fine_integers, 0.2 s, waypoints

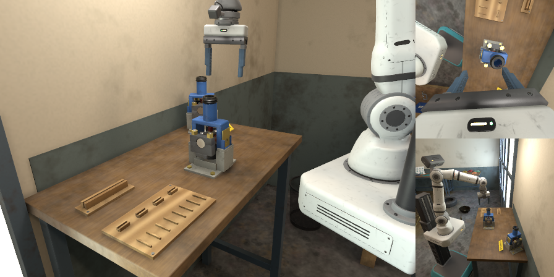R 386 268 294, -2 7 -100, 80 60 2, 80. Base. Camera -253 770 407, 77 -53 -36, -57 -82 -2
38612,26783,29440,-13777,-27644,-799,7963,0,0,0

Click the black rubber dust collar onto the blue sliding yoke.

37699,26046,30498,-13766,-27625,-725,7963,14,1,2
